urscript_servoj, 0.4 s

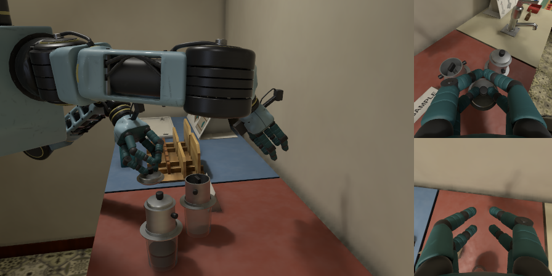R joints 95 79 -102 119 -128 73 -13, 509 -392 211, 50 -28 -82, -49 -87 0, 21, tips 18 -19 131, 19 18 131, -19 18 131, -19 -19 131. L joints 21 0 -61 117 -141 77 -107, 262 -208 196, -5 -77 -63, -100 6 0, 0, tips 19 7 131, 19 -7 130, -19 -13 131, -19 15 131. Torso joints 793. Base. Camera -188 -780 498, 71 63 -32, 66 -75 0
servoj([1.6523, 1.3839, -1.7855, 2.0826, -2.2255, 1.2662, -0.2204]) # right
rq_move(207) # right
set_thumb([0.018, -0.019, 0.131]) # right
set_index([0.019, 0.018, 0.131]) # right
set_middle([-0.019, 0.018, 0.131]) # right
set_ring([-0.019, -0.019, 0.131]) # right
servoj([0.3684, 0.0021, -1.0595, 2.0434, -2.4589, 1.3425, -1.8721]) # left
rq_move(255) # left
set_thumb([0.019, 0.007, 0.131]) # left
set_index([0.019, -0.007, 0.130]) # left
set_middle([-0.019, -0.013, 0.131]) # left
set_ring([-0.019, 0.015, 0.131]) # left
set_torso([0.793])
set_base([0.000, 0.000, 0.0000])

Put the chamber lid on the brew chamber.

servoj([1.6532, 1.3831, -1.7848, 2.0835, -2.2243, 1.2681, -0.2204]) # right
rq_move(208) # right
set_ring([-0.019, -0.020, 0.131]) # right
servoj([0.5764, -0.1888, -1.0831, 1.7335, -2.5622, 1.2254, -1.6636]) # left
set_thumb([0.019, 0.005, 0.130]) # left
set_index([0.019, -0.004, 0.129]) # left
set_middle([-0.019, -0.007, 0.129]) # left
set_ring([-0.019, 0.009, 0.130]) # left
set_base([0.000, 0.000, 0.0001])
